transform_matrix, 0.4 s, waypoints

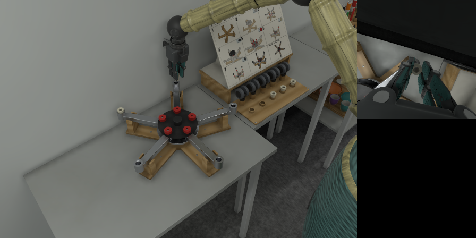R 893 -295 150, 11 -3 -99, -31 -95 0, 21. Camera 192 629 1033, 43 -56 -71, -82 -57 -4
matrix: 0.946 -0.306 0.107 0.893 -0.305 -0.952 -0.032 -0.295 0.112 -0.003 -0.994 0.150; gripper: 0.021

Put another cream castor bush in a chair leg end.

matrix: 0.944 -0.312 0.107 0.895 -0.311 -0.950 -0.032 -0.291 0.112 -0.003 -0.994 0.141; gripper: 0.011
